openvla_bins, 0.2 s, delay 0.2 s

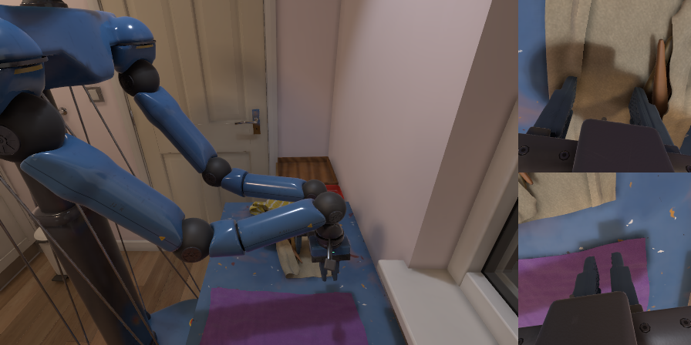R 189 276 734, 12 87 48, 99 -10 -7, 17. L 167 253 907, 2 87 49, -100 3 -1, 62. Base. Camera 1504, -5 -87 -48

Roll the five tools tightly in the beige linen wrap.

128 128 128 128 128 128 46 128 128 128 128 128 128 169 128 128 128
